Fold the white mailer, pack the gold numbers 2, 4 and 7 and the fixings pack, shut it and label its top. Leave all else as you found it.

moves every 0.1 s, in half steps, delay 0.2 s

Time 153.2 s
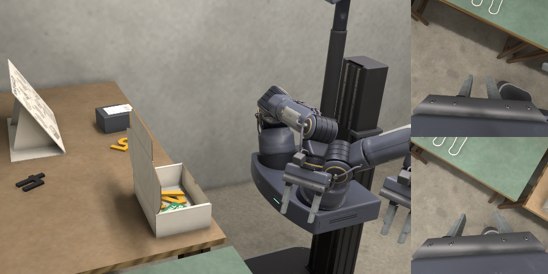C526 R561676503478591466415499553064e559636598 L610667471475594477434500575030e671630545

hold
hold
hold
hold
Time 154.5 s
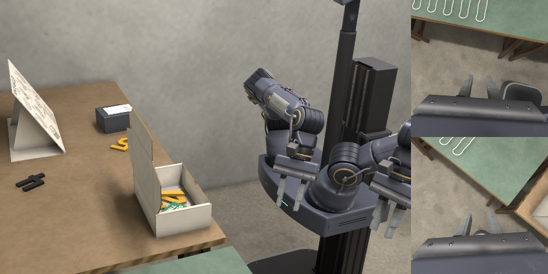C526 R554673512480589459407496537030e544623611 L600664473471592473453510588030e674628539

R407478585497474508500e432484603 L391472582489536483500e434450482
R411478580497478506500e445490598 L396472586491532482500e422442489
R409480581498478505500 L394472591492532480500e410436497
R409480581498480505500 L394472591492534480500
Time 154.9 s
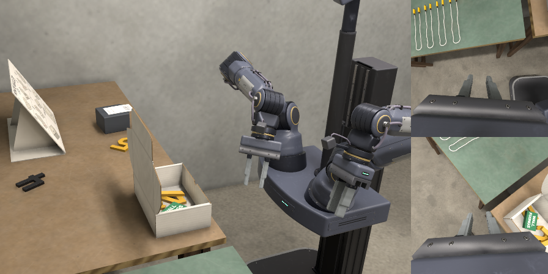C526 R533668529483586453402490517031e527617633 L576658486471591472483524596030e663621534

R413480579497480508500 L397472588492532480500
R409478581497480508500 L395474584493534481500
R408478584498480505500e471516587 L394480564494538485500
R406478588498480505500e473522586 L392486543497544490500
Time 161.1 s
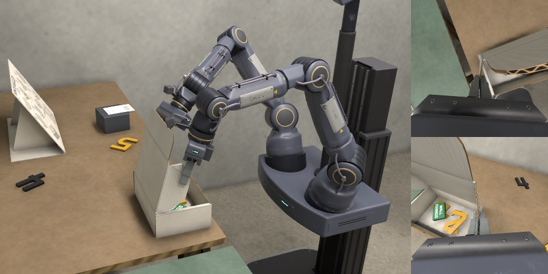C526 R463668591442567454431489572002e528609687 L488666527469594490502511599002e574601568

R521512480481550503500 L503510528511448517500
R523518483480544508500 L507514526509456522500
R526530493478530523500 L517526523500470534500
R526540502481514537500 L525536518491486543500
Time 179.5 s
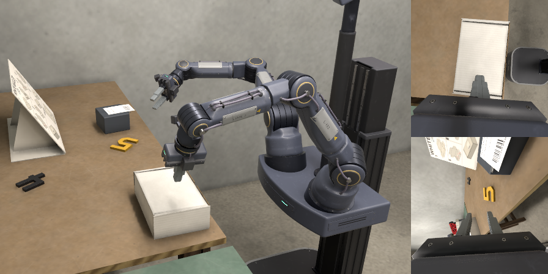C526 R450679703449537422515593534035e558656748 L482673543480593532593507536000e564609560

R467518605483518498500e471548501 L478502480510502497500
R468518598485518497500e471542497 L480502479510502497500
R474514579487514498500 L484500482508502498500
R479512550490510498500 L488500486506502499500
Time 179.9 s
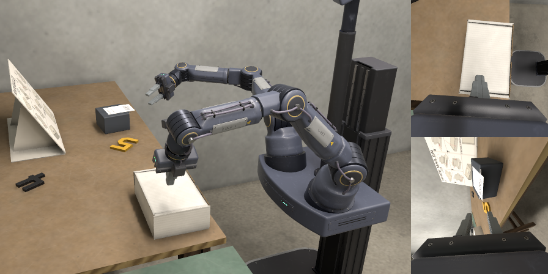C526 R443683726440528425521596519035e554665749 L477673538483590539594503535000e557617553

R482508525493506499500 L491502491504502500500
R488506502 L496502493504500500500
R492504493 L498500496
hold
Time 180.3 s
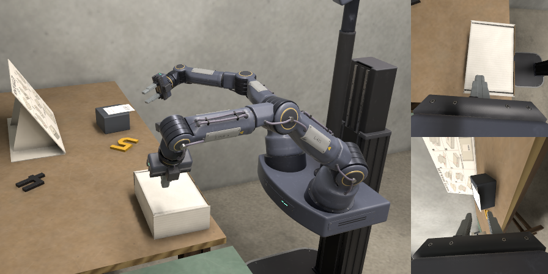C526 R438685735436524427523597512035e548671748 L474673536484589543594500533000e552624549

hold
R502500499
hold
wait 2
R482506482
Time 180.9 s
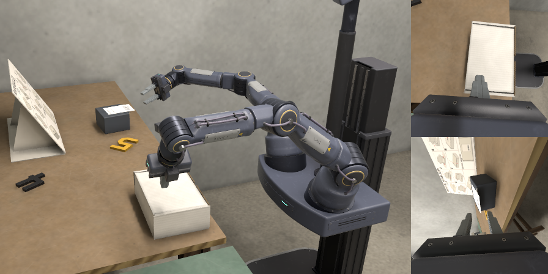C526 R437686734436524427523597512035e547671748 L474673536484588544594500534000e552625548

R462512466
R453514457
R459514460500498500500
R466512466
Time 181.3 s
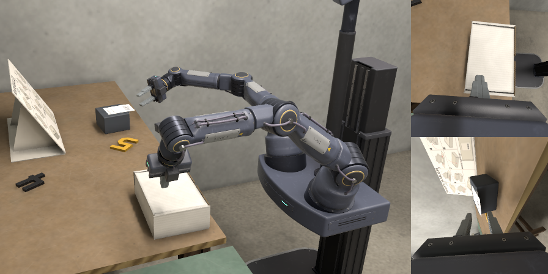C526 R433687731436524427523597512035e544672746 L474673536484588544594500534000e552625548

R474510471
R478508475
R483506480
R491502487
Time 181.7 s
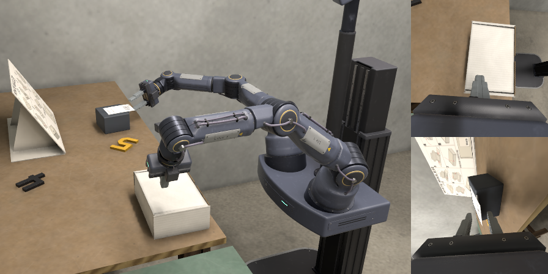C526 R425690723437524426523597512035e537673743 L474673536484588544594500534000e552625548

hold
hold
hold
R502500499
R502500499500500500465
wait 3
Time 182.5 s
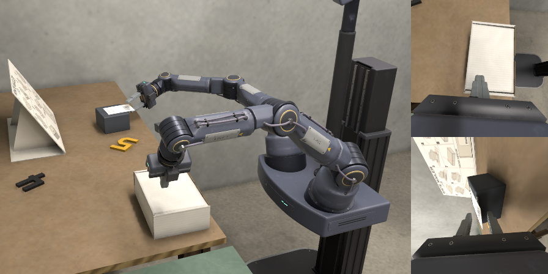C526 R423690721437524427523597512035e535674742 L474673536484588544594500534000e552625548

hold
hold
hold
hold
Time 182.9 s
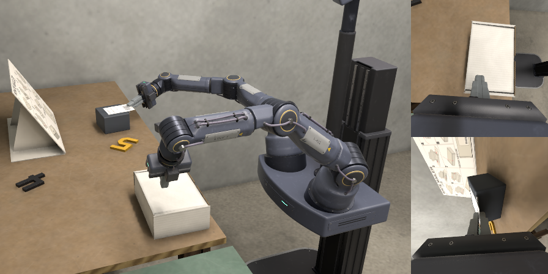C526 R423690721437524426523597512002e535674742 L474673536484588544594500534000e552625548

R512508505
R524502512
R539496518
R544488524
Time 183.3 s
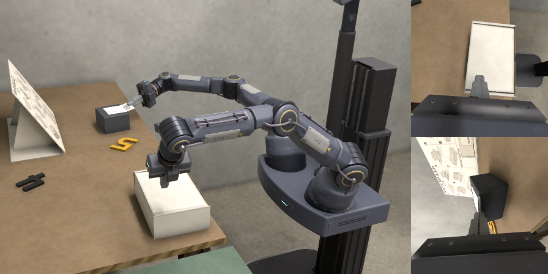C526 R423689720436523426521597511000e535674742 L474673535484588544594500534000e552625548

R542484521502500499500
R545482522e541490517
R548480522
R549478524
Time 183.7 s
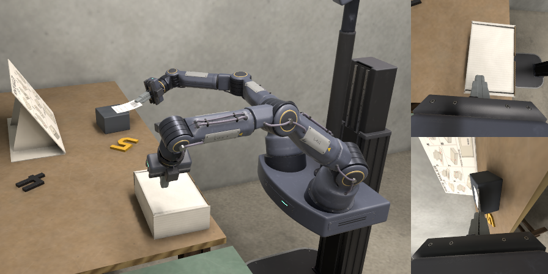C526 R432687725436524427523597512000e543671746 L474673536484588544594500534000e552625548

R546476523
R543472522
R534460518
R523444510
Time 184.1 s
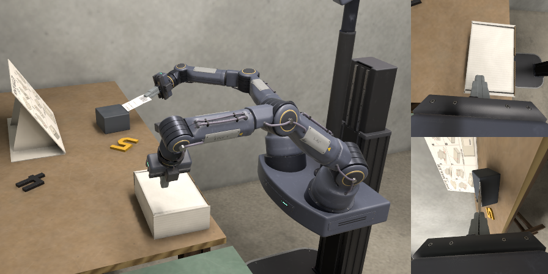C526 R441682730436524427523597512000e552668749 L474673536484588544594500534000e552625548

R513448502
R504472500
R503494501
hold
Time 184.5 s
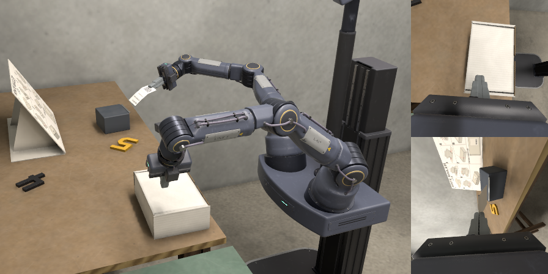C526 R445672732436524427523597512000e556662749 L474673536484588544594500534000e552625548

hold
R515500447e537494506
R531498396500502500500e564482510
R541496370500504500500e569474507
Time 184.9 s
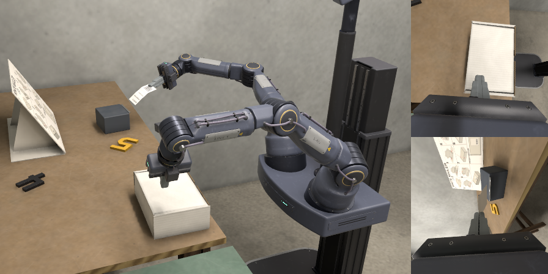C526 R445672732436524427523597512000e556661749 L474673536484588544594500534000e552625548

R541498370500504500500e559470501
R540498369500504500500e544470497
R541496370
R541496370500502500500
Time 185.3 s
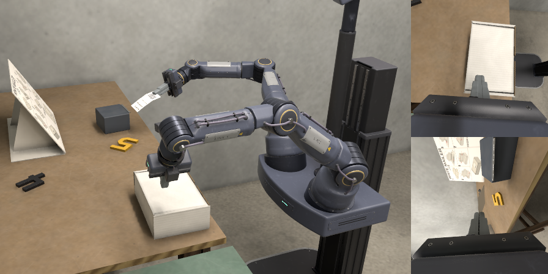C526 R453671706435524428523597512000e568657750 L474673536484588544594500534000e552625548

R540498373500502500500
R539498371500502500500
R538498374500504500500
R540498369
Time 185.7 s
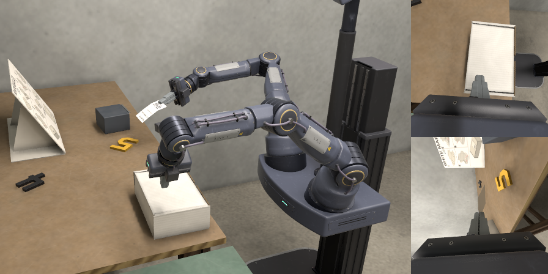C526 R460671682433525430524596511000e572649749 L474673536484588544594500534000e552625548

R539498371500504500500
R539496371
R538496374
R539498376498504501500
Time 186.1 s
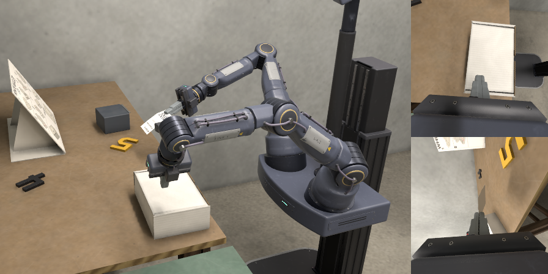C526 R468670652431525432524596511000e567639744 L474673536484588544594500534000e552625548

R539498376
R536498384501504502500
R531496396
R532496397500502500500
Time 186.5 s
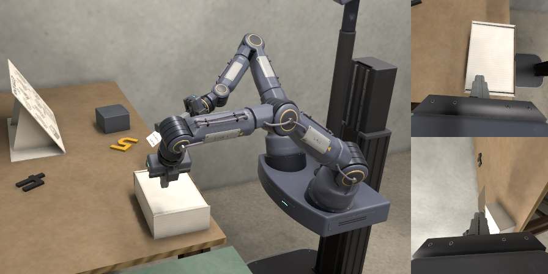C526 R476670626430524433524597510000e550626732 L474673535484588544594500534000e552625548

R530498401500502500500e423480414
R530498398500502500500e417494410
R534496392500502500500e411504400
R537496386500502500500e412512388
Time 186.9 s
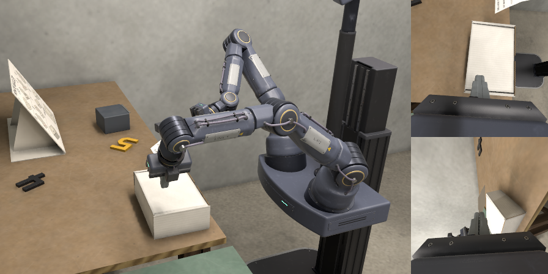C526 R481669608428524435524597510000e535618714 L474673535484588544594500534000e552625548

R540498382500502500500e418520374
R541498375500502500500e430524361
R528502386e449528371
R506512407500502500500e462532398
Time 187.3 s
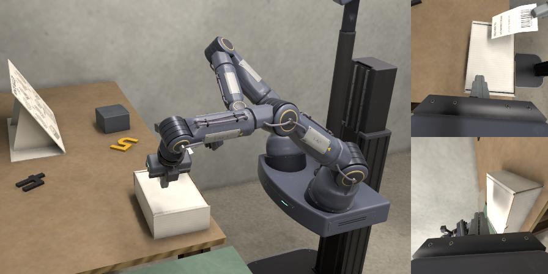C526 R489669581427525437525596509000e517620691 L474673535484588544594500534000e552625548

R480522436 L502500504
R462532461 L499502507
R464532483 L496506518
R478528493 L491510530
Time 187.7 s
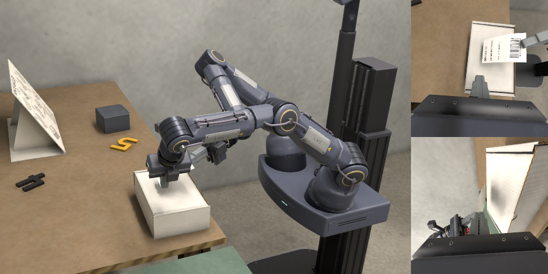C526 R488672564426525438525596509000e508627668 L474673536484588544594500534000e552625548

R496520500 L488512538
R503520501 L486514543
R504518503 L489516540e492500527
R504518503 L491514539e492500527
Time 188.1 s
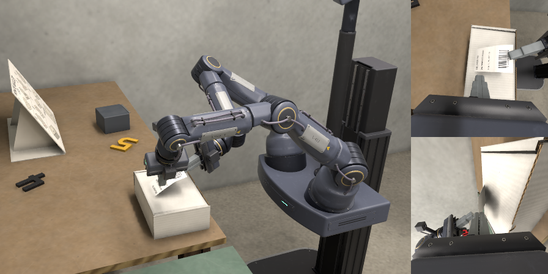C526 R484677562426525438525596509000e504632666 L472675542484588544594500534000e551624550

R506516503 L491514534e492500520
R508514503 L492514527500500500500
R508514503 L494516523
R508514503 L494518523
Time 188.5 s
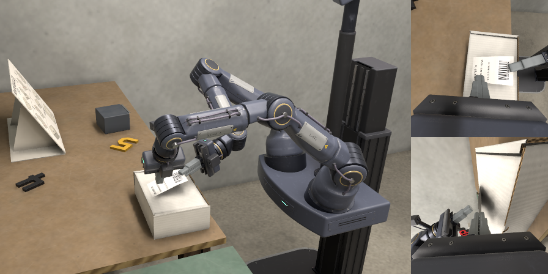C526 R485681562426525438525596509000e503634666 L469678549484588544594500534000e550624555

R508514503 L494518523
R505512502 L493520522
R504510503 L496524518
R503506501 L498528517
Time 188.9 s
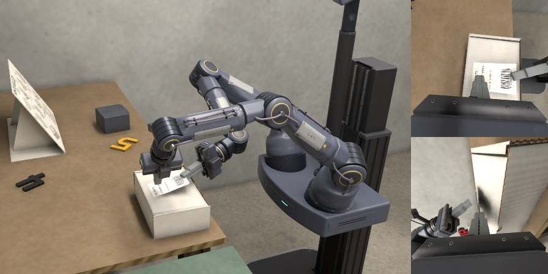C526 R486683563426525438525596509000e503635665 L468682554484588544594500534000e549624558

L498530510
L500528504
L501520502
hold
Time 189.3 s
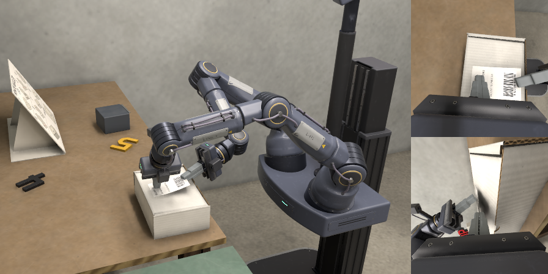C526 R486684563426525438525596509000e502636664 L467687556484588544594500534000e548625559

hold
R503502501500500500512
hold
hold
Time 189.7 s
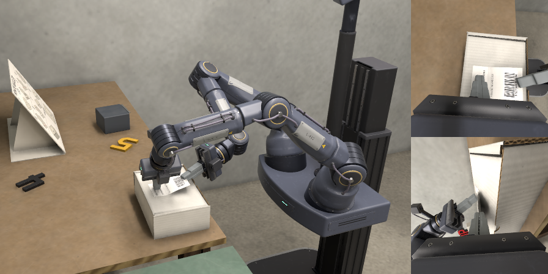C526 R486684563426525438525596509000e502636664 L467688556484588544594500533000e548625559

hold
hold
hold
R505498504
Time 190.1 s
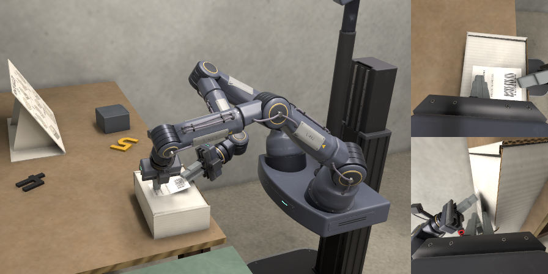C526 R486685563426525438525596509012e502636664 L467688556484588544594500533000e548625559

R517494516
R524488533
R521480550e512478544
R512474566
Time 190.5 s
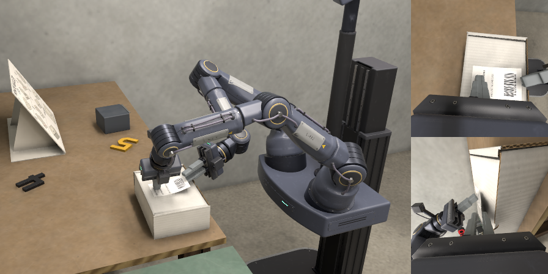C526 R488684565426525437525596509012e502635665 L467688556484588544594500533000e548625559

R498468582
R490460593
R486456602
R488464590
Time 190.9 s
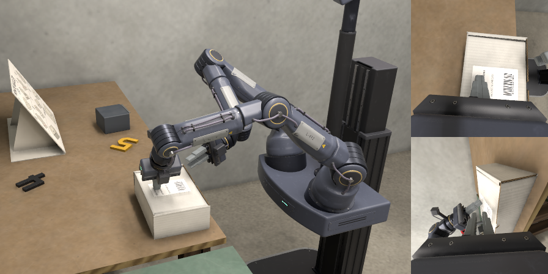C526 R489677579426525437525596509012e507629678 L467688556484588544594500533000e548625559

R494480553
R498494517
hold
hold
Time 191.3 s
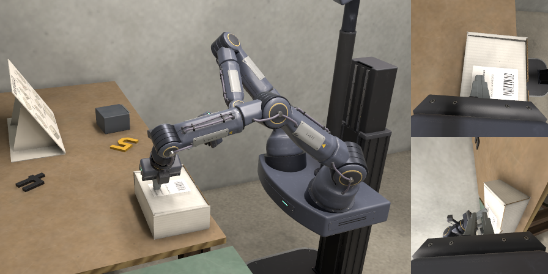C526 R487671594426525437525596509012e523618698 L467688556484588544594501534000e548625559

hold
L503496501
L506482503
L523476509
L541482514
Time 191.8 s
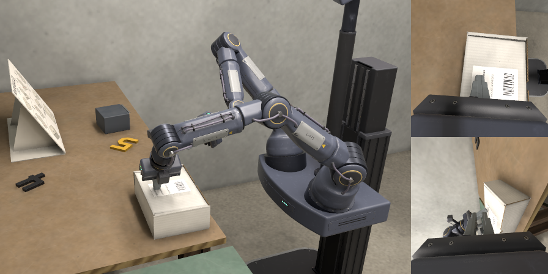C526 R487671594426525438525596509012e523618698 L467688557484588544594500534000e548625559

L549500515
L541516514
L524526508e510488511
L510526502
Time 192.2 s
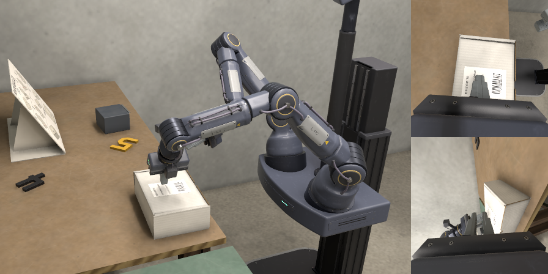C526 R487671594426525438525596509012e523618698 L472684559484588544594500534000e554618561

L503518501
L503508501
L503496501
L505484502
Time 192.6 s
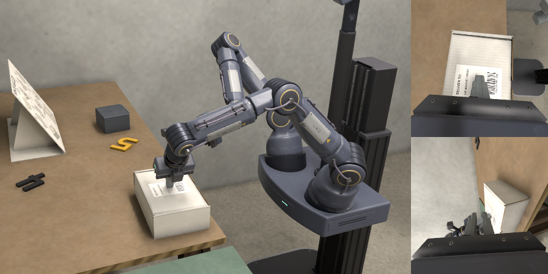C526 R487671594426525438525596509012e523618698 L476688560484588544594501534000e555616562

L523476509
L540482513
L546500514
L538518512
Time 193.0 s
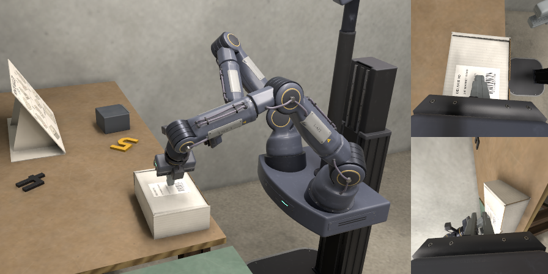C526 R487671594426525438525596509012e523618698 L477686560484588544594500534000e557614563

L523526509
L509526504
hold
L502510499
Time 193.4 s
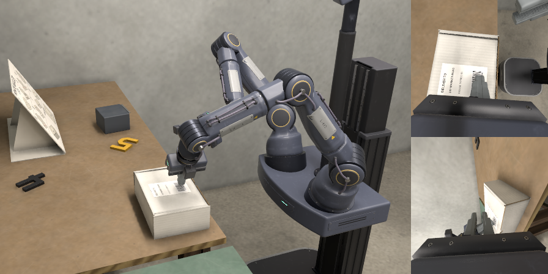C526 R487671594426525438525596509012e523618698 L485688563484588544594500534000e563609564

hold
hold
R503502501500500500538 L504490495499500498540e501498506
L510472493499500498540e510492506
L521454484500500500540e524482499
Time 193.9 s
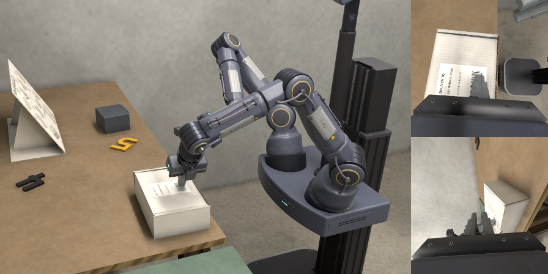C526 R487671594426525438525596509012e523618698 L485689563484588544594500534000e563609563

L535452473500500500540
R502500499 L547450464500500500536
L555450458
L559452453
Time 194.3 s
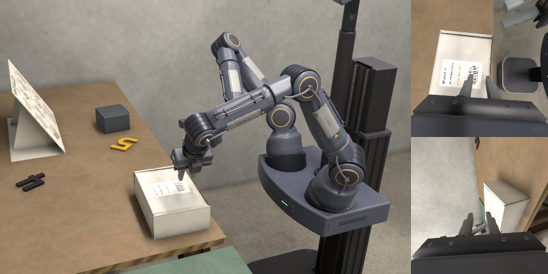C526 R487671594426525438525596509029e523618698 L489681560484588544594500534029e567606563

L559452453
L559452453
L555456458
L538472473
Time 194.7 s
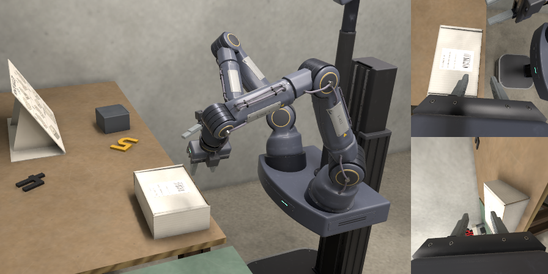C526 R487671594426525438525596509050e523618698 L502669550484588544594500534050e578601559

hold
L503502501
hold
hold
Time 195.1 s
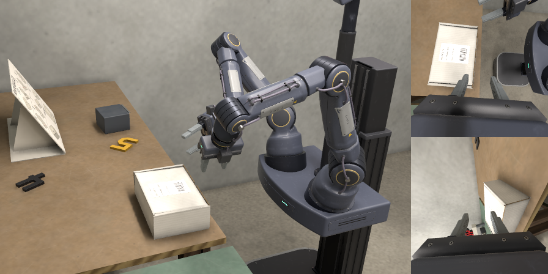C526 R487671594426525438525596509050e523618698 L508664545484588544594500534050e585598556

hold
L500502500
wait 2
L501502502
hold
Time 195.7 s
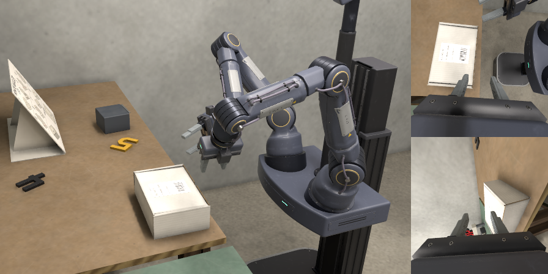C526 R487671594426525438525596509050e523618698 L508664545484588544594500534050e584599556

hold
hold
hold
hold
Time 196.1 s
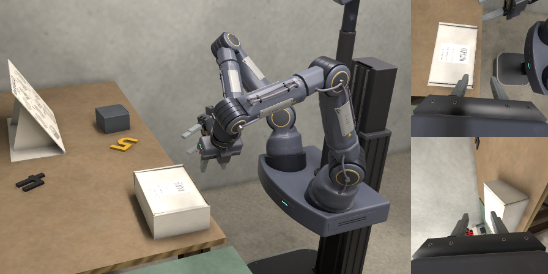C526 R487671594426525438525596509050e523618698 L508664545484588544594500534050e584599556

hold
hold
hold
hold
